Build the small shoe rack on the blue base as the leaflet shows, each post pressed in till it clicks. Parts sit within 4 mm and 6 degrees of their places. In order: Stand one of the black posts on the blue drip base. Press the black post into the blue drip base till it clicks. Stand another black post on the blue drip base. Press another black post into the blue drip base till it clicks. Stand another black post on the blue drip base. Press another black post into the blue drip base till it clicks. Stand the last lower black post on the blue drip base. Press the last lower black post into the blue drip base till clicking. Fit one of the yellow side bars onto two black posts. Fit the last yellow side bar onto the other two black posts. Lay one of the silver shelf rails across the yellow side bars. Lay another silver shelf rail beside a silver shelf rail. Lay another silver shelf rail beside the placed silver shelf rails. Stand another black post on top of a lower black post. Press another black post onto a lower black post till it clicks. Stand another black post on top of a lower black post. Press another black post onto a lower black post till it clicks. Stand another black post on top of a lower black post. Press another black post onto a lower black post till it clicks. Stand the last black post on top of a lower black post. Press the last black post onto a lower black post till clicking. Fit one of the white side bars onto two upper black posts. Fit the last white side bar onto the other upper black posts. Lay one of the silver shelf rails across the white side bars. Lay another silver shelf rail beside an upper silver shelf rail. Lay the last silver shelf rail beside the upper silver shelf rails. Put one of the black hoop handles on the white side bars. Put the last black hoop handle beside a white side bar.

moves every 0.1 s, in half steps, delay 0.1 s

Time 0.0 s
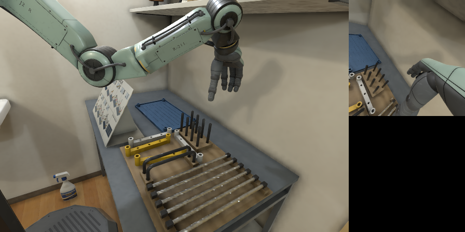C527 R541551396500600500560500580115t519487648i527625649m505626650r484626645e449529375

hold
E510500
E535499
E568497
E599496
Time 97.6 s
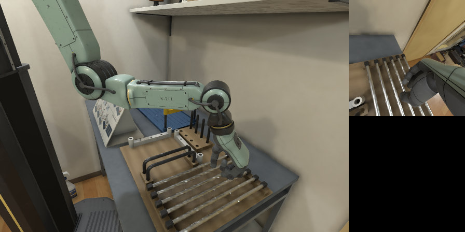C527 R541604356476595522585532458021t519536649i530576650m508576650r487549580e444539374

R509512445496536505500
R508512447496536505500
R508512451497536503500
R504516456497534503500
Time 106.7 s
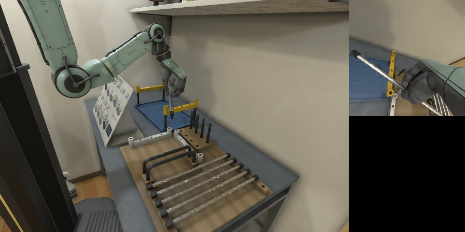C527 R496572450479598501597521511007t520542648i531567650m508567650r487551568e419544391

R463506600498474504500
R463510600498474506500
R464516598498474506500
R466520599496474505500
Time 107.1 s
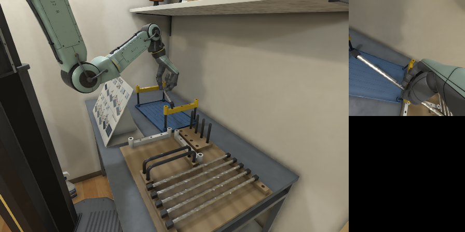C527 R488574471477597494593524529007t520542648i531567650m508567650r487551568e424542401

R467528595495474507500
R471534588497476507500
R477538568497478507500
R484536547496482505500
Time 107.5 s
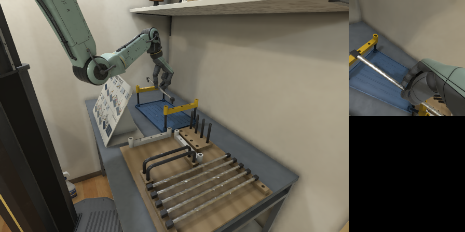C527 R481580489475596486586529543007t520542648i531567650m508567650r487551568e427540410

R491530525498488504500
R499522508501494503500
R502512501
hold
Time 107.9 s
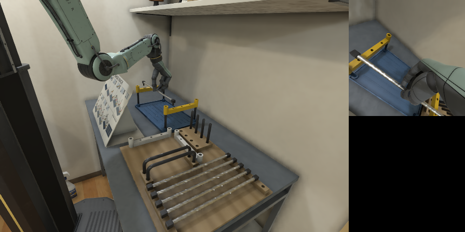C527 R479587495474594481580533551007t520542648i531567650m508567650r487551568e429538414

hold
R500500500500500500500
hold
R500502500t502516496i498490497r500501500
R502504501
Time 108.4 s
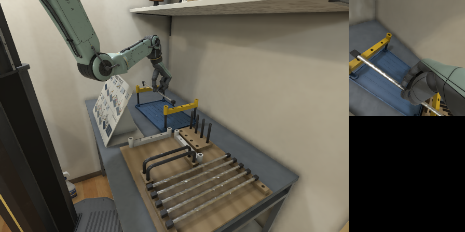C527 R479587495474595481580533551007t520542648i531567650m508567650r487551568e429538414

R500506500
R500508500
R500508500
R500508500
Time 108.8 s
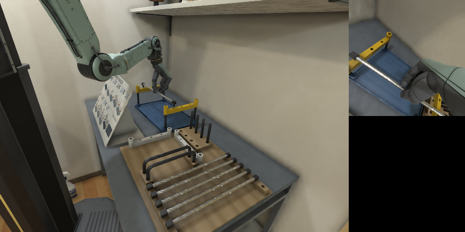C527 R479589495473594481580533551007t519541649i531566650m508567649r487552568e429538414

R500506500
R500506500
R500508500
R500508500
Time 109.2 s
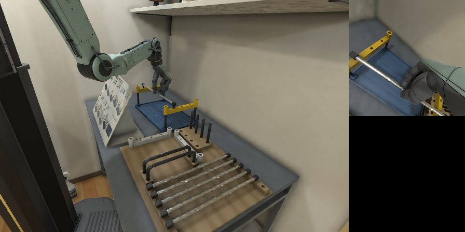C527 R479590495474595481580533551007t519541649i531566650m508567649r487552568e429538414

hold
hold
R500502500499500502500
R502498501498500504500
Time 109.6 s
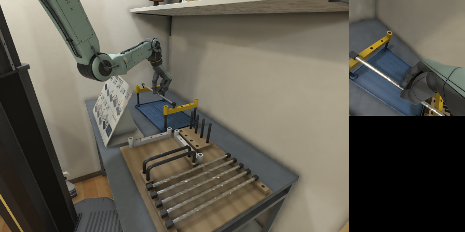C527 R479590495473594481580533551007t519541649i531566650m508567649r487552568e429538414

R502496501497500503500
R502492501497500503500t503518494
R502490501498500504500
R502490501498500504500
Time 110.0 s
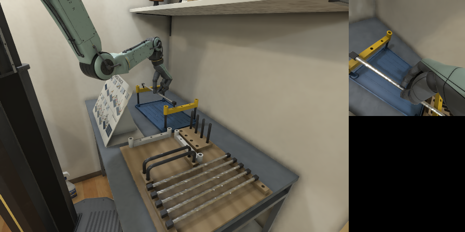C527 R480589496471593479579536550006t520541649i531566650m508567649r487552568e430538416

hold
hold
hold
R500502500501502503500
R501504498501504503500
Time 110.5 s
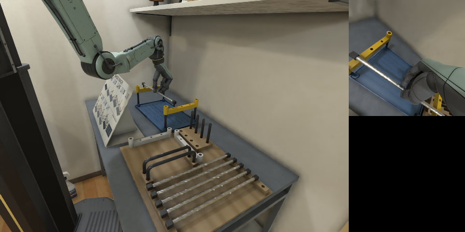C527 R480588496470593479578537550006t520541649i531566650m508567649r487552568e431537417

hold
hold
hold
R498500499
hold
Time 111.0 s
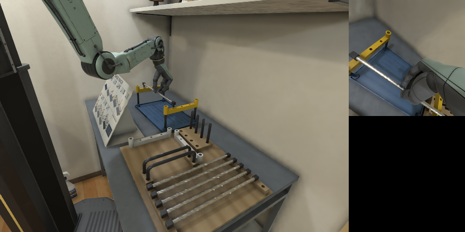C527 R480589495468593479579538549006t520541649i531566650m508567649r487552568e431537416

R501502498
R500506500
R500508500
R500508500
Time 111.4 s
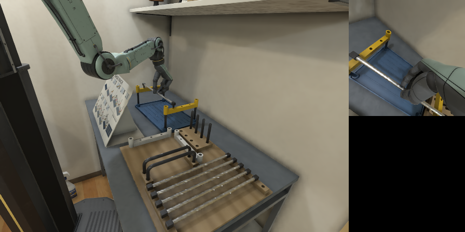C527 R480590495468593480579538549006t520541649i531566650m508567649r487552568e431537416

R501506498
R500506500
hold
R500500500
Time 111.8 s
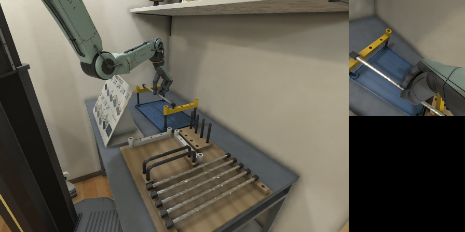C527 R480591495468593479579538549006t520541649i531566650m508567649r487552568e431537416

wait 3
R500502500
R500506500
R498508499
R498508499
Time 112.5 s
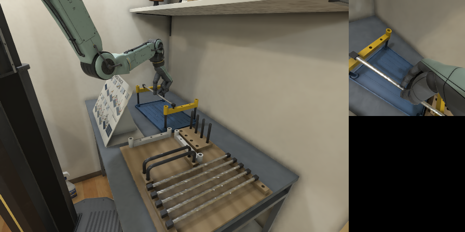C527 R480592495468593479579538549006t520541649i531566650m508567649r487552568e431537416

R500508500
R501508498t502513496i498493497m500495498
Rt500505499i499498499m500498499
Rt500499500i500501500m500501500
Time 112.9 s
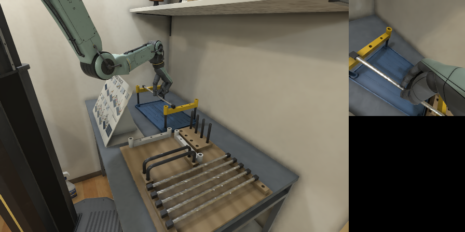C527 R480594495468593479579538549007t520541649i531566650m508567649r487552568e431537416

hold
Rt500499500i500501500m500501500
hold
Rt500497500i500503500m500503500
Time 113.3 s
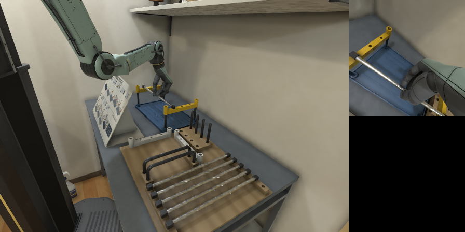C527 R480594495468593479579538549010t519539650i531568650m508568650r487552568e431537416

Rt500494499i500508500m500507500r500499503
Ri500509500m500508500r500499506
Rt500498499m500506500r500499506
Rm500503500r500499507
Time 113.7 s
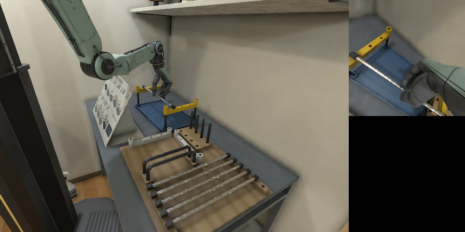C527 R480594495468593479579538549021t519534649i531575650m508574650r487551570e431537416

Rt500501500r500499505
Rr500498505
hold
Rr500499502
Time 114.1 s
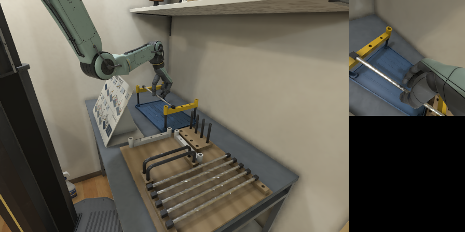C527 R480594495468593479579538549024t519534649i531578650m508577650r487549578e431537416

hold
hold
R502486501
R504472502
R504468500499504502500
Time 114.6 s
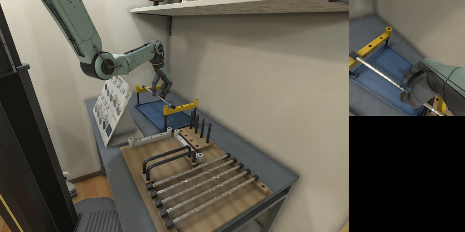C527 R480593495468593480579538549024t519534649i531578650m508577650r487548580e431537416

R510468491501510503500
R522466470501518503500
R533466449498524504500
R542470429498528504500
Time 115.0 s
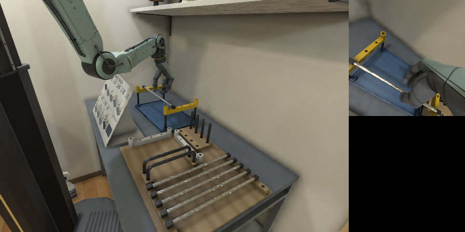C527 R482585493466592483582538543024t519534649i531578650m508577650r487548580e432537415

R548474414500530504500t500502500i500499500m500499500
R548480405499532506500t500503499i500498499
R548482405498532506500t501508498i499495499m500496499r500500498
R544488404498530504500t500501500i500499500m500499500r499500500
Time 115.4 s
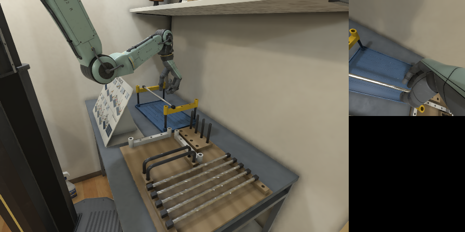C527 R492579475459591492588541523022t519536648i531577650m508577650r487548580e433539408

R542492403498530504500t500504499i500498500m500497499r500500499
R539498399498528504500t499496501i500502500m500502500r500500501
R539500399499528502500
R537506400499528502500
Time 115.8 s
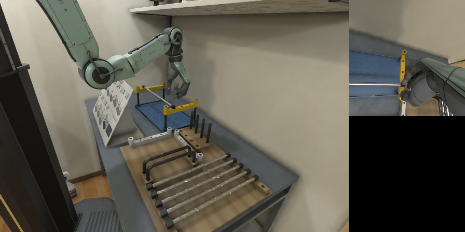C527 R501577454456590502590544503016t520539647i531574650m508574649r486548579e434541400

R535510400498528504500
R535514400498526504500
R535518400497526501500
R534520401497526501500
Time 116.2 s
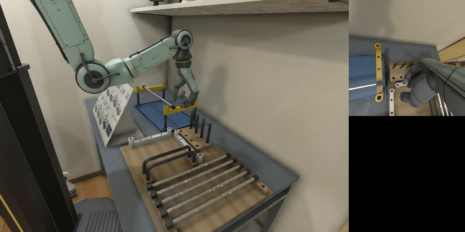C527 R509579433455588512587547484021t519536648i530576649m508577649r486548579e433542393

R532522402499524502500
R532524402499524502500
R532526401497524501500
R534526401497524501500
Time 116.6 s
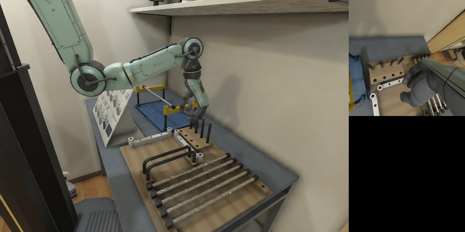C527 R516584411456588521581548467021t519536648i530576649m508577649r486548579e434542388

R533528403497524501500
R533528405498524499500
R533530405498522499500
R533530403498522499500
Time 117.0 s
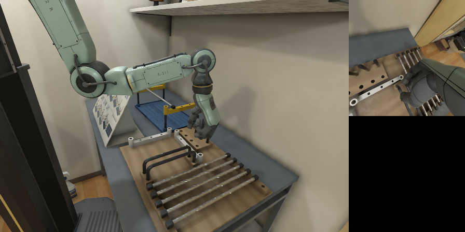C527 R524590390460587528573549453021t519536648i530576649m508577649r486548579e438541383

R533532405499522502500
R534534406497524501500
R534534406498524499500
R534534408498524499500
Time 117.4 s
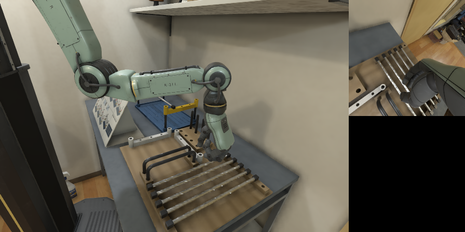C527 R531597369464586535563550441021t519536648i530576649m508577649r486548579e445539378

R534536408498524499500
R531538413498524499500
R528538421498522499500
R522536440496520498500
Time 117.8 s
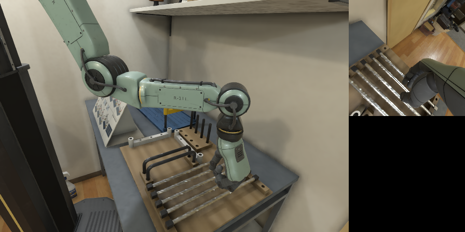C527 R538605349470586542551551431021t519536648i530576649m508577649r486548579e454534369

R514532463496516498500
R506528485498510499500
R500524500
R498522506498502499500
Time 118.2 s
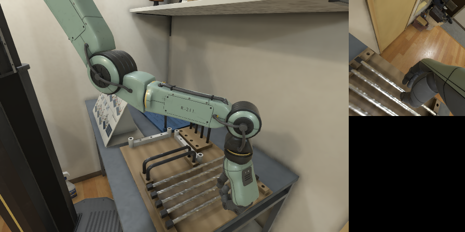C527 R542613340475586545542551425021t519536648i530576649m508577649r486548579e460530365

R497522507
R497522507
R498524506
R498522506
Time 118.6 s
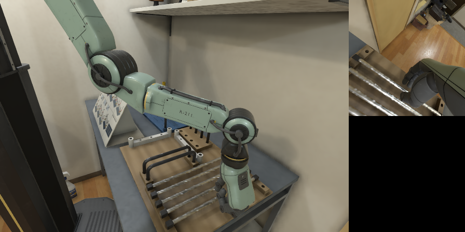C527 R541617341476586544541550424021t519536648i530576649m508577649r486548579e460530365

R498518506
R498510504
R499504502
R500500500
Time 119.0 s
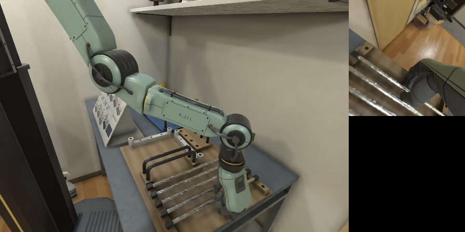C527 R540621342476586544541550424021t519536648i530576649m508577649r486548579e461530365

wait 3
R500502500t500501500m500499500
Rt500504500i500497500m500496500
hold
Rt500504500i500497500m500496500
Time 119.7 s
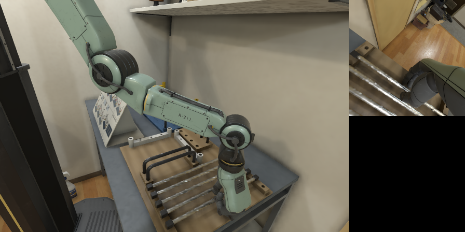C527 R540621342476586544541550424020t519537648i530576649m508576649r486548579e461530365

Rt500503500i500497500m500496500
Rt500503500i500497500m500496500
Rt500504500i500497500m500496500
Rt500498500i500496500m500500501
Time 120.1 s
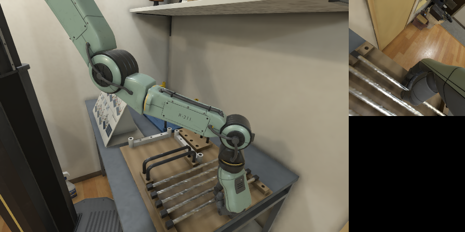C527 R541621342476586544541550424011t519541648i530572650m508570650r486548579e461530365

Rm500501500
Ri500498500
Rt501508498i500499499m500496498r500500499
Rt501515496i499497498m499493497r500500497
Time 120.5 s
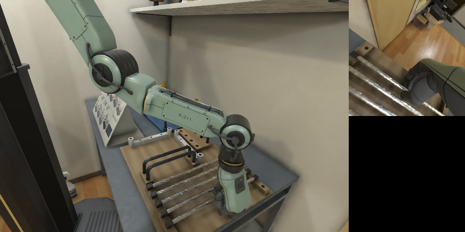C527 R541621342476586544541550424011t519540648i530569650m508570650r486548579e461530365

R500498500t502519495i499494498m499491497r500500496
R500494500t502516495i499493497
R500490500r500500497
R500488500t501514496i499492497r500500497
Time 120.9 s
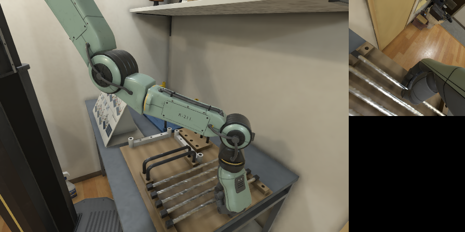C527 R541620342476587544541550424007t519543648i531569649m508569650r487548575e460530365

R500488500m499491496r500500497
R500488500r500501497
R498490499r500501497
R498488499
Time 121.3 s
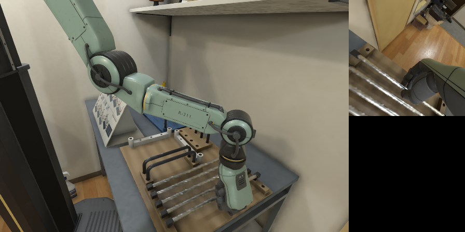C527 R541618342476587544541550424007t519543648i531569649m508569650r486549572e460530366

R500484500i498493498m500492496r500501497
R500478500
R500472500
R500468500r500502499
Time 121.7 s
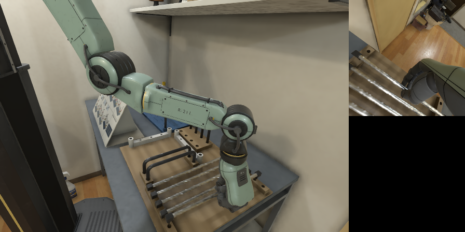C527 R540614342476587544541550424007t519543648i530569650m508569650r486550569e458531366

R500468500
R500480500
hold
hold
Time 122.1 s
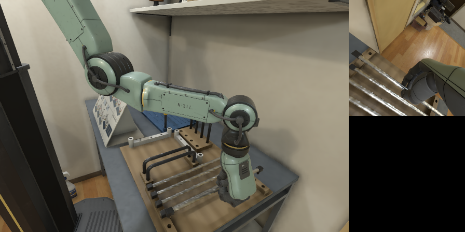C527 R540609342476587544541550424007t519543648i530569650m508569650r486552568e457532366

R501490503501492498500
R500478509500486496500
R497464523500480496500
R493454541500474496500
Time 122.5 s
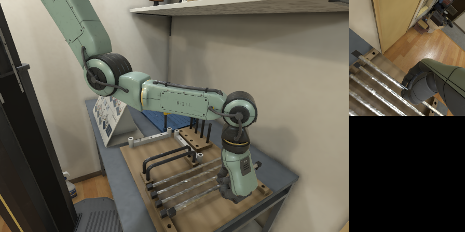C527 R540605343475587542548549427007t519543648i530569650m508569650r486552568e456533367

R491446561501468494500
R485446579502466494500
R482450590502466494500
R480458596502466496500
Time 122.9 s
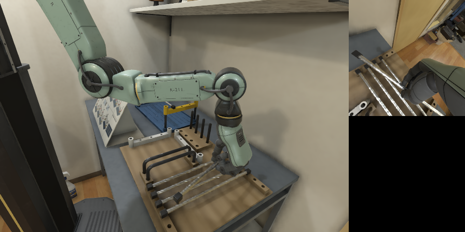C527 R538594357470589535566546441007t519543648i530569650m508569650r486552568e450536372

R478464601502466496500
R479470604503468497500
R476476605503470499500
R476480605500470500500
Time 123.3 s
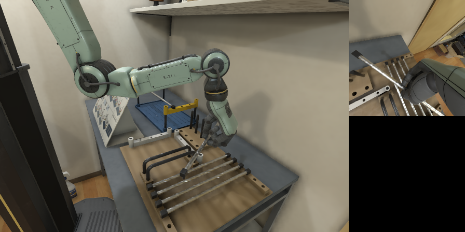C527 R532586382464590526581544461007t519543648i530569650m508569650r486552568e442540381

R473484606500472500500
R473486606503474499500
R473488606502474501500
R472492605502474501500
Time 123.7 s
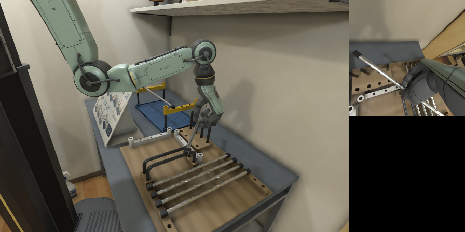C527 R526583405460590517588543479007t519543648i530569650m508569650r486552568e438541387

R472494605502474501500
R472496605500476500500
R472498605500476500500
R470500605499476502500
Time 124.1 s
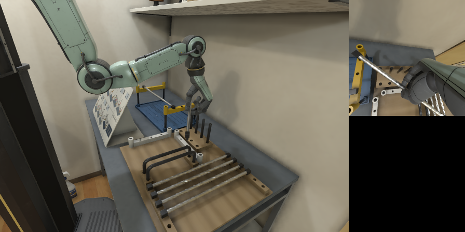C527 R520582425458590510590542494007t519543648i530569650m508569650r486552568e437541391

R470502605501478503500
R470502605501478503500
R468502604499478502500
R467504606499478502500
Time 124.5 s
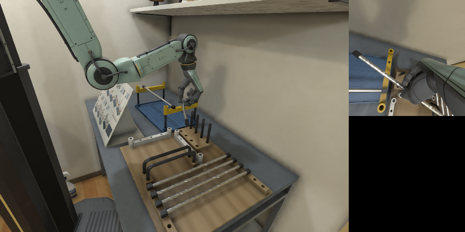C527 R513582447456590501589544509007t519543648i530569650m508569650r486552568e439540398

R467504606500480500500
R466506603499480502500
R466506603501480503500
R467506601501480503500
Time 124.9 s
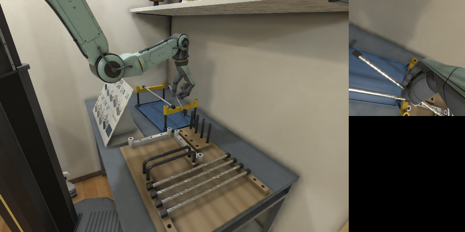C527 R505583470455589492586545523007t519543648i530569650m508569650r486552568e441537408

R464506602499480502500
R462506601499480502500
R461502599499480502500t500515495
R461500590499478502500
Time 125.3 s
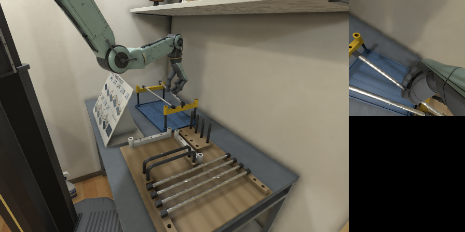C527 R496585495456588482580548537007t519543648i530569650m508569650r486552568e444530424

R468496558499478502500
R479498524499480502500
R490508502499486502500
R497516497499492502500
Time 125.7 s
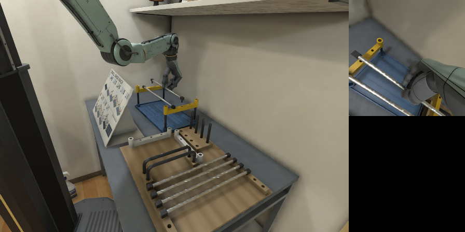C527 R491585503458587475573549547007t519543648i530569650m508569650r486552568e445527430

R502512496
R501504498
hold
hold
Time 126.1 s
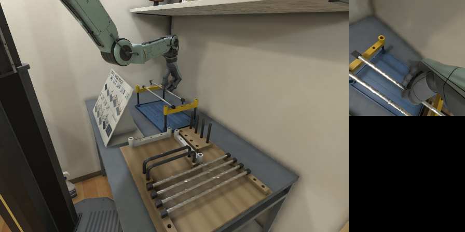C527 R491587502458587474572550548007t519543648i530569650m508569650r486552568e445527430

R500504500
R499508502501502498500
R499510502
R497510501
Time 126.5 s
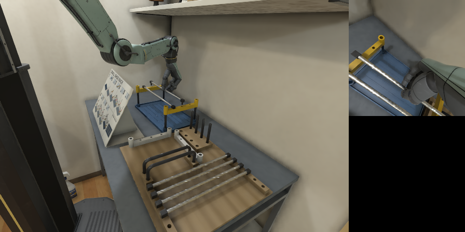C527 R491588503458587474573549548007t519543648i530569650m508569650r486552568e445527430

R498506499501500498500
hold
R500498500
hold
